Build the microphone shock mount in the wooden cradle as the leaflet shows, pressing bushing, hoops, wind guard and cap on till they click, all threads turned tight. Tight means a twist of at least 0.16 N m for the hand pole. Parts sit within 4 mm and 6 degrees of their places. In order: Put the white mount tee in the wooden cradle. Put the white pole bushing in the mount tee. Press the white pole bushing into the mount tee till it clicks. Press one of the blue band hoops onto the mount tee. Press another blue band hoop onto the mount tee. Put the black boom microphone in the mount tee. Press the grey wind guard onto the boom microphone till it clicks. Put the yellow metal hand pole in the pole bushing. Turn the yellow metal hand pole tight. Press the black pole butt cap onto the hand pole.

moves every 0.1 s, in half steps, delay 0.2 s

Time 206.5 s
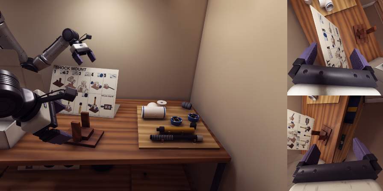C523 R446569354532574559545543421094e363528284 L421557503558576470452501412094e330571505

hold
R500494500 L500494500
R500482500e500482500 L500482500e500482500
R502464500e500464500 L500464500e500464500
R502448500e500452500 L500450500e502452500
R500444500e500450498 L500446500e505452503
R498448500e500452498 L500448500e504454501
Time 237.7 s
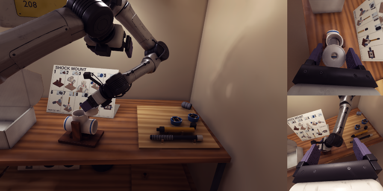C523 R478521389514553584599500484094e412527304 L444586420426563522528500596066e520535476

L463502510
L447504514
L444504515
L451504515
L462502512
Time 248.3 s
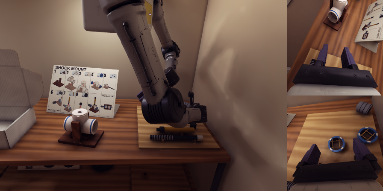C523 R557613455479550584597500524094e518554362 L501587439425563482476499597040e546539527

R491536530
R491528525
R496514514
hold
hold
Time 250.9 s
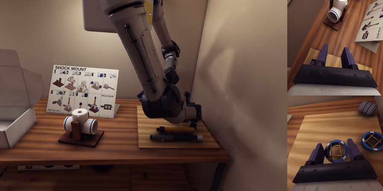C523 R555614462481551584598500522065e518555366 L501587439425563482476499597040e546539527

R494424394501524502500
R490432389501524502500
R481442385502522499500
R476450385502520499500
R470460387501516497500
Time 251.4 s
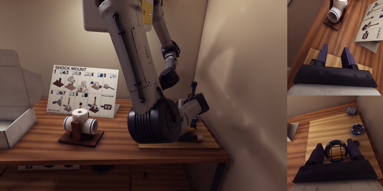C523 R554592437496551586600502503065e509552333 L501587439425563482476499597040e546539527

R465468394501512497500
R464478413
R469488435500504500500
R481496465
hold
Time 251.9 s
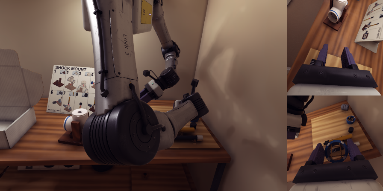C523 R547582410508551586600500491065e493542309 L501587439425563482476499597040e546539527

hold
hold
B497499496
B490497486
B481495471
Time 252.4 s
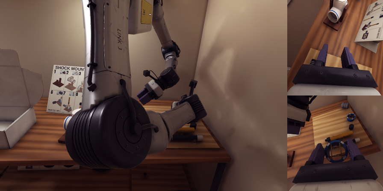C523 R544581406509551586599500490065e490539305 L501587439425563482476499597040e546539527

B471492456
B462488443
B455484433
B451480426
B451477423
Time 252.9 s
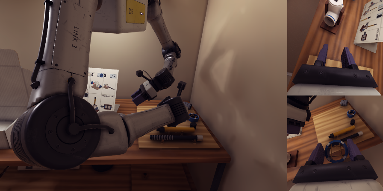C523 R531581398518551584598500478065e465539304 L492587436423563490487499599040e546539518

B452475423
B457474427
R501500501 B463474435
B470477445
B477482458
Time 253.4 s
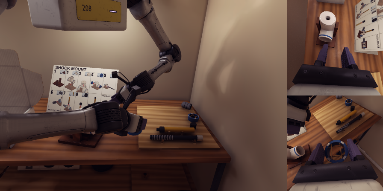C523 R494582381540551576588500453065e406539308 L466587428423563511514499599040e541539493

B486488473
B495494488
hold
hold
hold
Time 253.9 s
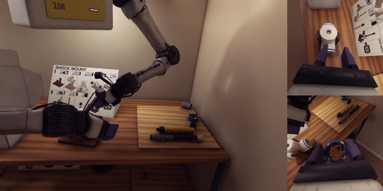C523 R474582373550551570581500442065e377539313 L453587424426563521527499596040e536539478

hold
hold
hold
L486478500500488500513
R496500502502502501500 L468460502499474497539
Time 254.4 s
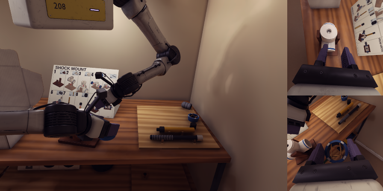C523 R475582374550551570582500442065e378539313 L454587424426563521527499596040e536539478

R477496514515508510500 L454472506500456496500
R455494526530518521500 L446498507499444497540
R442496532543524529500 L451524507498440499540
R444500533548528532500 L462536505499442502539
R452502529549530535500 L473546502499452502500
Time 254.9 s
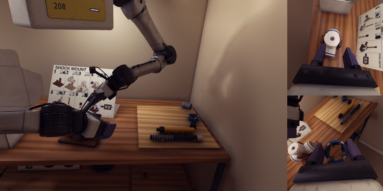C523 R471581376551547572578512438065e374539314 L446582425424565500500499600056e531540488

R453502527548530537500 L478544501499466502500
R454502525549528538500 L487528499500482500500
R456502525549528538500 L496510500
R462502523548528537500
R463504522547528538500
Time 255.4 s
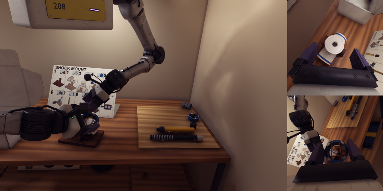C523 R457581383557532575549560437065e360537320 L438591425428564473465499594094e518541502

R464504520547528538500
R464504520546528540500
R464506520546528540500 L501500498
R465506518546528540500
R465506518547528541500
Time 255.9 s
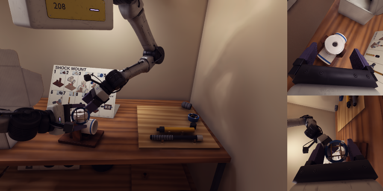C523 R448582389566523571509592462065e350535328 L439591425428564473464499593094e518541502

R467506519547528541500
R468508518546528540500
R467508519545528542500
R467508519545528542500
R465508518545526542500
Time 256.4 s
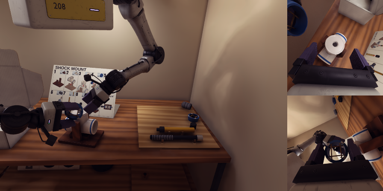C523 R439584393575521562469595505065e340532336 L439591425428564473464499593094e518542502

R468510518545526542500
R468510518545528542500
R467510519544528544500
R464512520544528544500
R465514518544528544500
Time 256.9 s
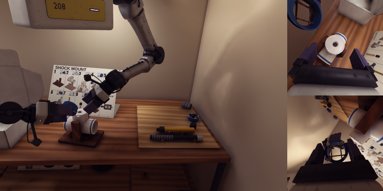C523 R431586398580528553444567549065e333528342 L439591425428564473464499593094e518542502

R464514520544528544500
R465514523542528543500
R463516522541528544500
R462518523542528545500
R462518523542528545500
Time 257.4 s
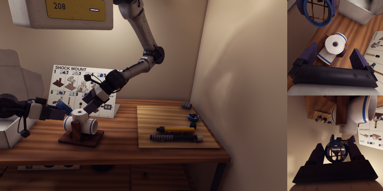C523 R421589403579541546444518581065e327524348 L439591425428564473464499593094e518542502

R461520528541530544500
R460522530540530546500
R459526531540528546500
R459530531538528545500
R462536535536528544500
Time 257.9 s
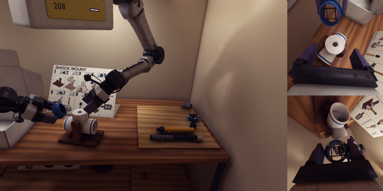C523 R411594410571555544470468590065e323521354 L439591425428564473464499593094e518542502

R468542537533526542500
R480544532525518532500
R489540526516512519500
R496526514
hold
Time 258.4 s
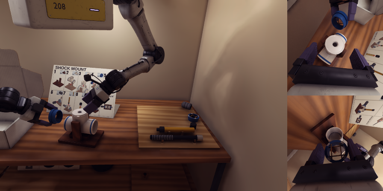C523 R403604418559565547507438578065e323522360 L439591425428564473464499593094e518542502

hold
hold
R500500500
hold
hold
L502500501500498500500
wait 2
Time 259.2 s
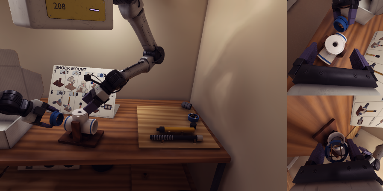C523 R402607420558566547511436576065e325524362 L439591425428564473464499593094e518542502

hold
L489512495
L475522491
L464530487
L464530487498500499500
L470528488e478520479
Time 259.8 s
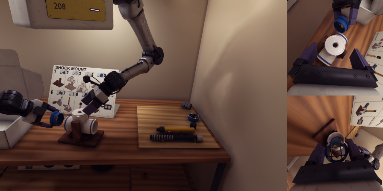C523 R402607420558566547511436576065e325524362 L437593424429564472463499593094e516543501

L475522491e484516483
L487512494e492508490
Le495504497
hold
L502500501500502500460
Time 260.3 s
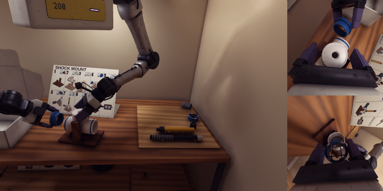C523 R402607420558566547511436576065e325524362 L429600422429564472463500593094e510548497

L500500500500500500460
L500500500500500500460
L500500500500500500460
L500500500500500500460
L500500500500500500460
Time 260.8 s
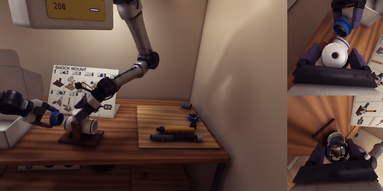C523 R402607420558566547511436576065e325524362 L429600422429564472464500593081e511548497

L500500500500500500490
L500500500500500500490
L500500500500500500490
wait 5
R503514511
R507528523
R510538532
R509540531
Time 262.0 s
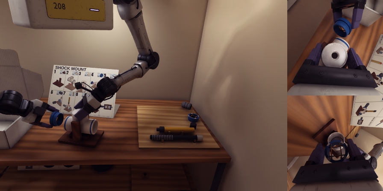C523 R402608421558566547511436576065e325525362 L429600422429564472464500593070e511548497

R506536528
R506526520
R506514513
R507506504
R511500497
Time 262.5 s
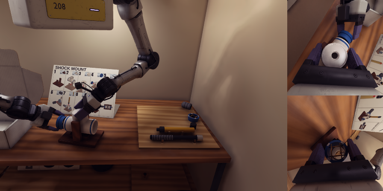C523 R404617428558566547511436576065e330532369 L429600422429564472464500593070e511548497

R514498497
R513500498
R510500499
hold
hold
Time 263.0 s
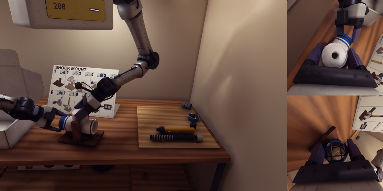C523 R407618428558566547511436576065e331533369 L429600422429564472464500593070e511548497

hold
R508500498
R515500498
R521500497 L494500501
R520500498 L490500501501500503500
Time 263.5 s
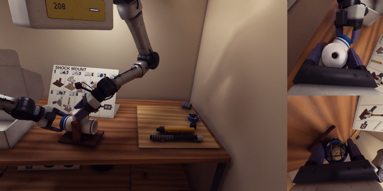C523 R409618428558566547511436576065e332534369 L429600422429564472464500593070e511548497

R524500496 L485502502
R529500495 L479502503500502507500
R531500496
R528500496499504497500
R520500498 L487504502502498504500
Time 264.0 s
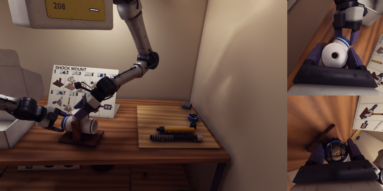C523 R410618428557567548511436576065e333535368 L429599422429564472465501594071e510548497

R510500499 L494504501
R503500499 L502504501502498504500
R494500501 L507504500502498501500
R492500502
hold
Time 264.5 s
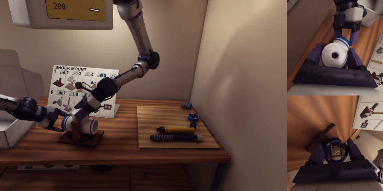C523 R411618428558566547512436576065e333535369 L430599422428563472464501593070e511548496

hold
hold
R496500500 L503502499
R498502499500500500517 L500502500
hold
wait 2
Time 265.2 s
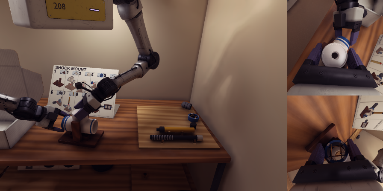C523 R410618428558566547512436576065e333535369 L429599422428564472464500593070e511548497

R500500500
hold
hold
hold
R481488493 L500502500499500497524
R465474485
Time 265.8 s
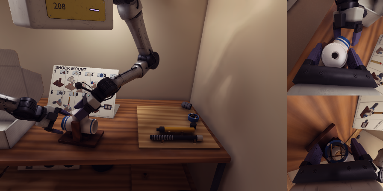C523 R410618428558566547512436576082e333534369 L429599422428564472464500593070e511548497

R456470480
R464474482
R480486490
R492494497 L502498501
L508494503
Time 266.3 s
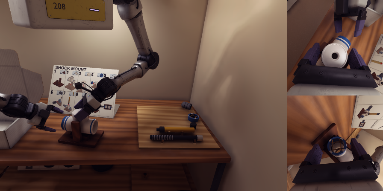C523 R403612424558566547512436576082e327528366 L429600422429564472464501593087e510548497

L516486505
L530472512
L549460519500502500500
L578454525497510493500
L600458529492522486500
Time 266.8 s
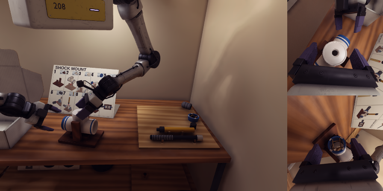C523 R402612424558566547512436576082e326527365 L432597423429564472464501593094e513546499

L616474532489536476500
L625490533487546468500
L626500532486554465500e582430490
L622504531486558465500
L616506530490562468500
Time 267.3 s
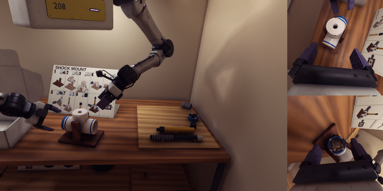C523 R402612424558566547512436576082e326527365 L458588430435574483487511598094e533530502

L611508529491562469500
L608512527495564471500
L607512529498564473500
L605512528501566475500
L605510528505566477500
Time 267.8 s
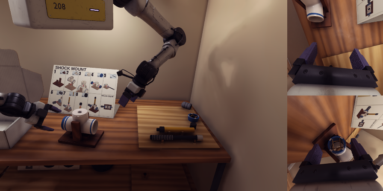C523 R402612424558566547512436576082e326527365 L487590438455589505542517589094e546516500

L607512529508566479500
L609512530512566481500e524474480
L610514528517566484500
L612514528521566485500
L616514530526564488500
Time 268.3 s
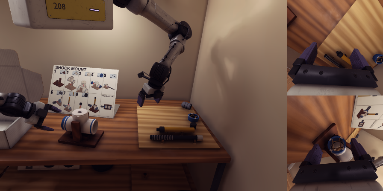C523 R402612424558566547512436576082e326527365 L514592446482594528586502551094e552509498

L621516533530562490500
L627520534532560494500
L630524536535556496500
L632528537539550498500e514500459
L628532537538544500500
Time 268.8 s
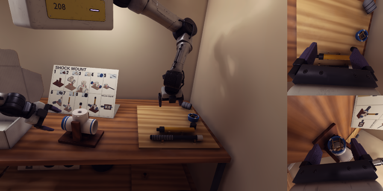C523 R402612424558566547512436576082e326527365 L544596454512586550599489496094e556505492

L619540539535536501500
L605548539531528503500
L576552533521516501500
L546548524509508501500
L520532513503504499500
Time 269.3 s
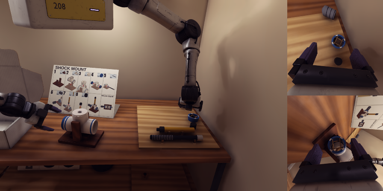C523 R402612424558566547512436576082e326527365 L575605465531567567591498460094e558508482

hold
hold
hold
L499502502
hold
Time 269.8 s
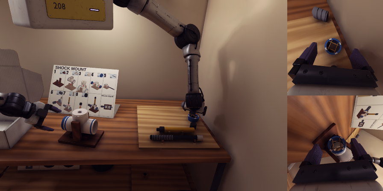C523 R402612424558566547512436576082e326527365 L582611468534564569590500456094e557513478

L499502502
L499502502
hold
hold
hold
L505514510
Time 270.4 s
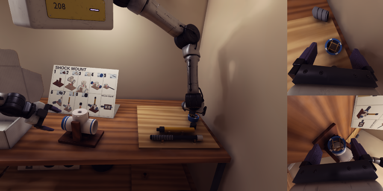C523 R402612424558566547512436576082e326527365 L581612468534564569590500456094e557513479

L510530522
L512540533
L515542533
L513536529
L510528522
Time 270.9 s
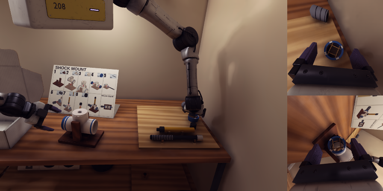C523 R402612424558566547512436576082e326527365 L583618473534564569590500456094e555516478

L506516513
hold
hold
L500498500500500500460
L500498500500500500460
L500500500500500500460
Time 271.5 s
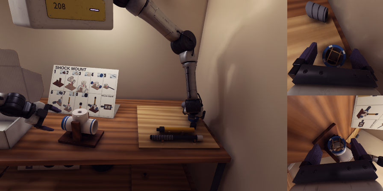C523 R402612424558566547512436576082e326527365 L585623477534564569590500456094e553520477

L500500500500500500460
L500500500500500500460
L500500500500500500460
L500500500500500500460
L498500499500500500490
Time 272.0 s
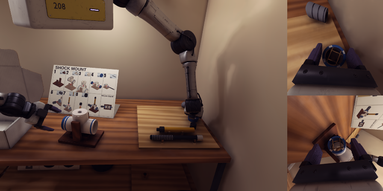C523 R402612424558566547512436576082e326527365 L585623477534564569590500456067e553520477

L500500500500500500490
L500500500500500500490
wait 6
L501500498
L501498498
hold
hold
hold
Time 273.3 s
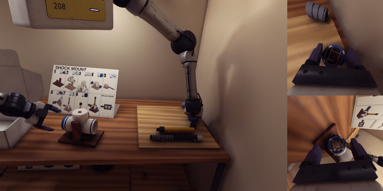C523 R402612424558566547512436576082e326527365 L585623477534564569590500456066e553520477

R505476489507508511500 L500484500e510484504
R511454479514518523503 L496464500e518466516
R520446475520528536500 L474446489497504508500
R529456480526534545506 L445440478495510516500
R534462483531538548500 L413444465488520528500
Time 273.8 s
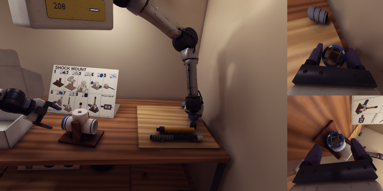C523 R403606421555569547525433570082e324524365 L584618476534565568590500456066e555516478

R535468482531538548508 L391452456483526539500
R533470485533538549500 L378462450480532547500
R533472488533536549503e517520537 L373470447477536549500e501470529
R536472487533534549500 L376476446473540551500
R538474488533532549500 L377480447472540553500
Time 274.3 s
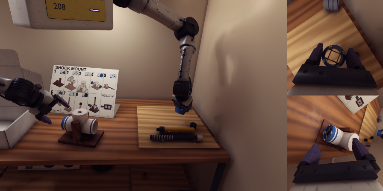C523 R412597417539576551571440535093e323523376 L560605466525582552575518437066e558504491

R541474490535532550500 L379482448472540553500
R546474491537530551500 L379482448470540552500
R552476492535526550500 L381484449467540550500
R558484498533520546500 L380486451464540551500e500504496
R549504509526514537500 L376486449464540551500
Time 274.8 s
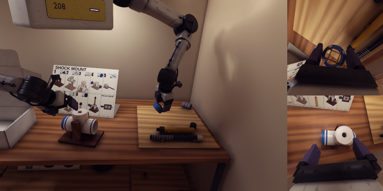C523 R422590414522572566596473497093e332532385 L529600452498597525538524411066e557501495

R534520517518508528500 L374486445462538549500
R517520515509504515500 L368490444460536548500
L365492444460532546500
L363498440459530543500
L364504442463526541500
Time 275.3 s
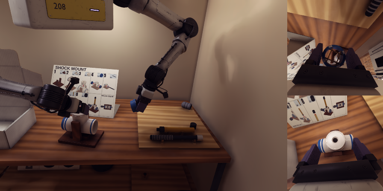C523 R431591417511564576599500486093e347544390 L498597439462592500500500400066e557505491

L373516442466520535500
L387528446470516529500
L416542457479510518500
L448546470489504510500
L479532485
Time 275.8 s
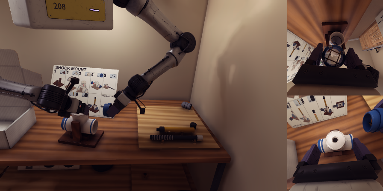C523 R431591417511565576599500486093e347544390 L466600425435574485486469406066e552521476

hold
L500502500
hold
R499502502
R502510513
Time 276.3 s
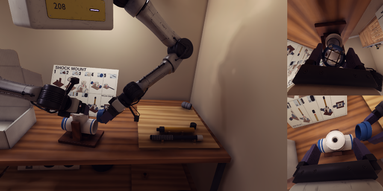C523 R431591417511565576599500486093e347544390 L462606422433572483486466407066e548528470

R504520524
R505528534
R506532536500502500500
R503528533
R503520525
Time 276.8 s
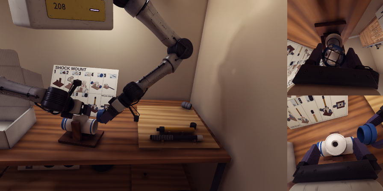C523 R432596422511564576599500486093e348544393 L462606422433572483486466407066e548528470

R502510513
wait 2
R500500500500500500460
R500500500500500500460
R500500500500500500460
hold
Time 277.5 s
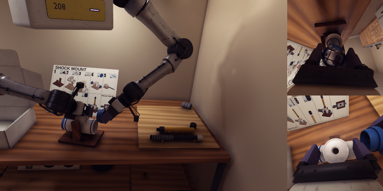C523 R433599426512564576599500485093e350544396 L462606422433572483486466407066e548528470

R500500500500500500460
R500500500500500500460
R500500500500500500460
R500500500500500500490
R500500500500500500490
